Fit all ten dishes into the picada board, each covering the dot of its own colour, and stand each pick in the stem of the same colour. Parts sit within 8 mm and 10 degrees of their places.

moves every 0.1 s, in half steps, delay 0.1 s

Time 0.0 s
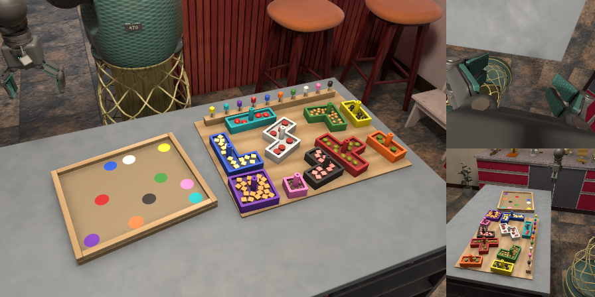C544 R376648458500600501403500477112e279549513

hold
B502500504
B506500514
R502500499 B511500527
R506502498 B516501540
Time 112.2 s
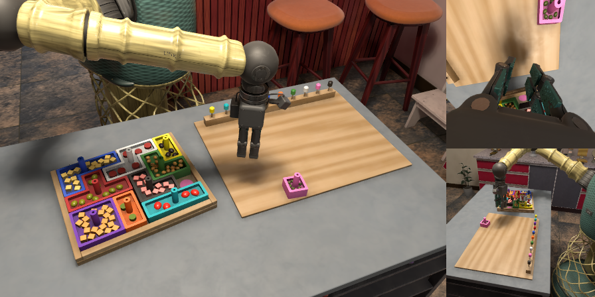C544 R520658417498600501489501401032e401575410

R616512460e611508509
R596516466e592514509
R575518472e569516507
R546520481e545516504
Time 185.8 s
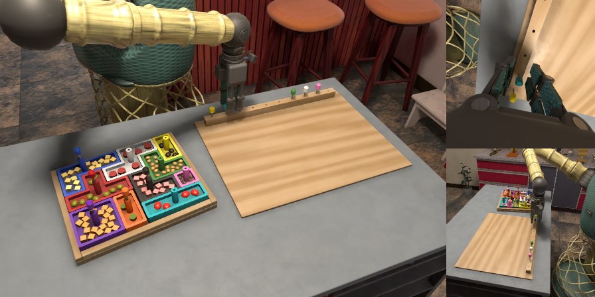C544 R507670479499600500539501408032e416575411

hold
hold
R500500500500500500474
hold
hold
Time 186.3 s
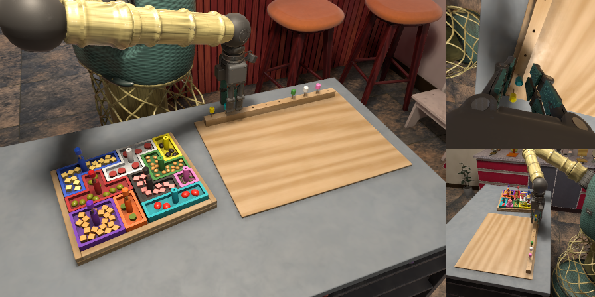C544 R507670479499600500539501408032e416575411

hold
hold
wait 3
R501486502
R501470502
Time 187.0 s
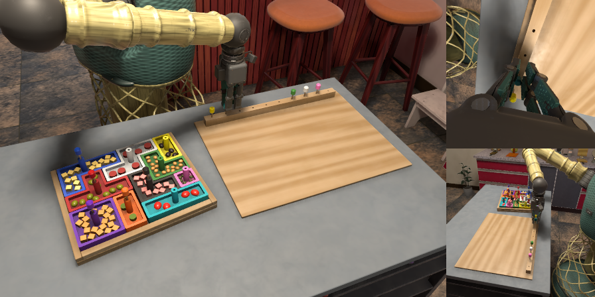C544 R507670479499600501539501408014e416575411

R500448500e486478508
R499436498e480478508
R496436491e473478509
R492444480e465486505
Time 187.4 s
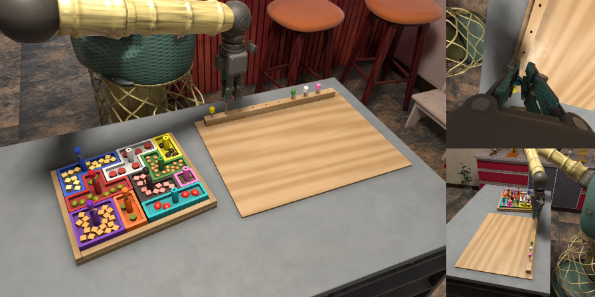C544 R507660479500600500539501408014e413571412

R486454458500498500500e450500499
R479462437500494500500e435512494
R470470413498490501500e421522491
R463476396498486501500e413532492
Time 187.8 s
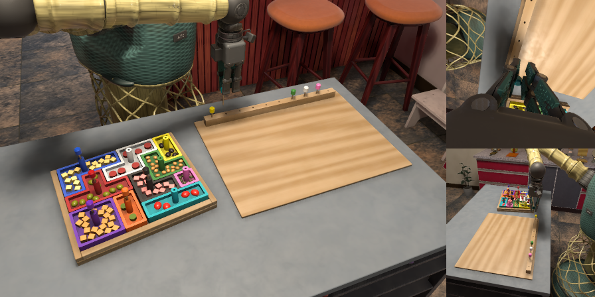C544 R504650471500600501541501409014e402571412

R458484385498484501500e409540493
R457492377498484501500e412544494
R457498377498484501500e419544498
R455500376499482503500e425542500
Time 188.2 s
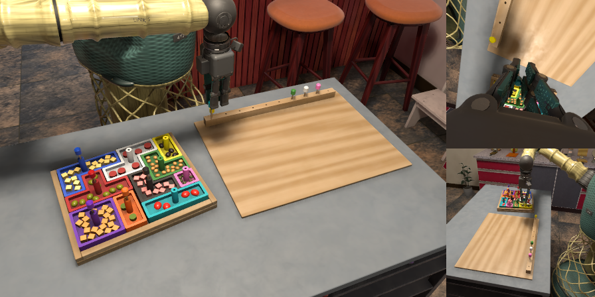C544 R496646447500600501551501414014e382579410

R455502378498482501500e432540503
R457502377498482501500e441538504
R456506380498484501500e450536505
R459510381498486501500e458532504
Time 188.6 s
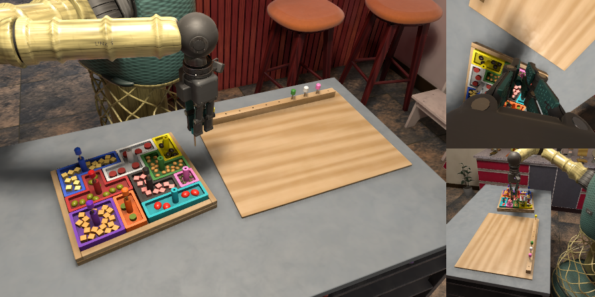C544 R486646421500600501562501422014e367588410

R464514398496490501500e469524504
R473516421e477520503
R484516448
R491516471
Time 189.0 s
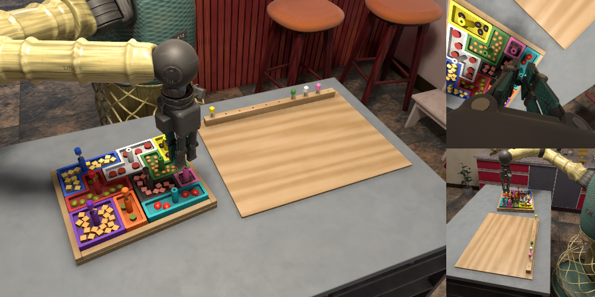C544 R478649399499600501568501426014e360594411

R497512488
R501506497
R501502502
hold
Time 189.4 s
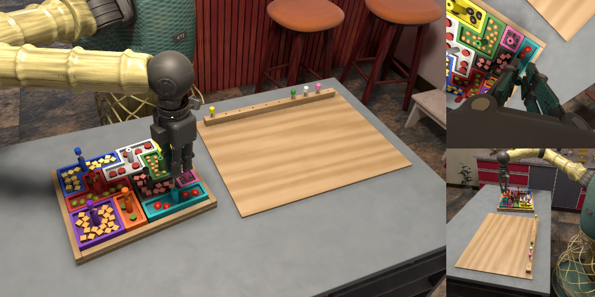C544 R477651394499600500568501426014e359595411

hold
hold
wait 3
R502502499
R502504499502498499500
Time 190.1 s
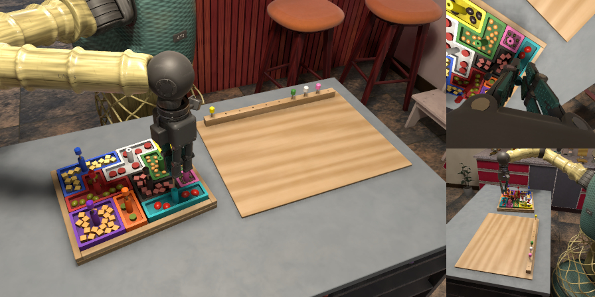C544 R477652395499600500568501426014e359595411

R502506499
R500508500502500499500
R500510500
R501510502
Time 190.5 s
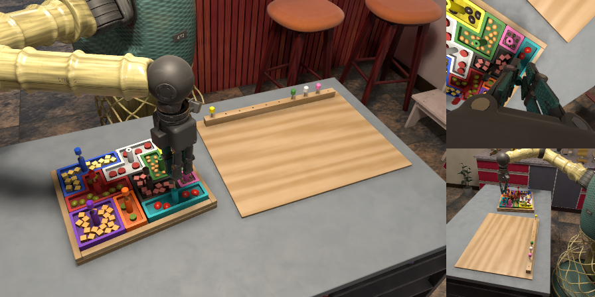C544 R477653394499600502568502427014e359596411

R501508502
R501508502
R501508502
R501510502
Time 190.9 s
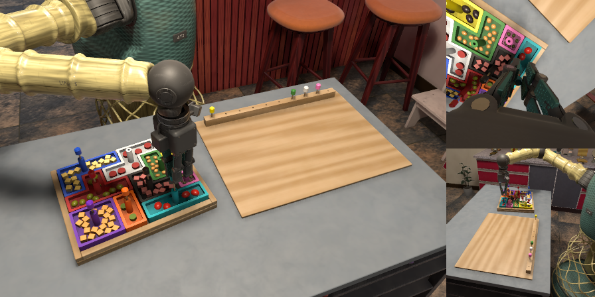C544 R477656394499600501568501427014e359596411

R501510502
R501510502
R501510502
R501510502
